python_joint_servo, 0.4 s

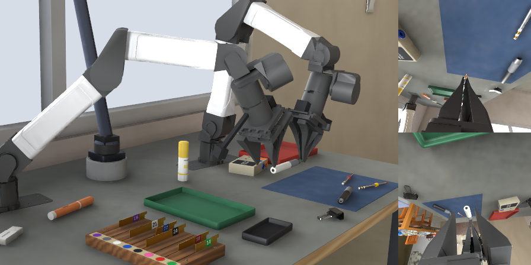R joints 52 47 48 54 68 -40, 369 163 92, -2 60 -80, -99 -12 -7, 42. L joints -14 8 108 70 62 -98, 350 328 71, 4 -47 -88, 99 11 -2, 4. Camera 1206 -833 432, -71 67 -21, 68 73 3
right.servo_j([0.912, 0.826, 0.846, 0.948, 1.183, -0.693])
right.gripper.move(0.042)
left.servo_j([-0.237, 0.136, 1.876, 1.214, 1.089, -1.713])
left.gripper.move(0.004)

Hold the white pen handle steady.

right.servo_j([0.920, 0.844, 0.823, 0.944, 1.176, -0.696])
left.servo_j([-0.122, 0.089, 1.902, 1.185, 1.089, -1.582])
left.gripper.move(0.000)
